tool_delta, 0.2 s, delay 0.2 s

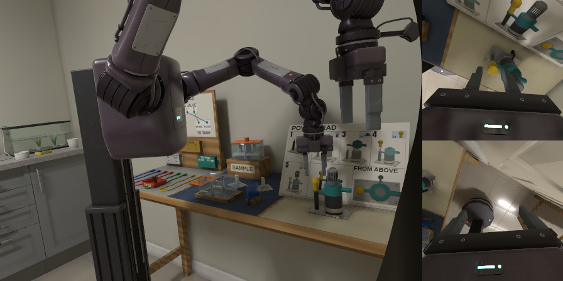R 265 66 524, 0 100 0, -11 0 -99, 110. L 321 277 925, 0 100 1, 96 0 -27, 42. Base. Camera 412, -1 15 99, 100 10 0

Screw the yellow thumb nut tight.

R500501500500500500500 L550485448500499500501 B500500500
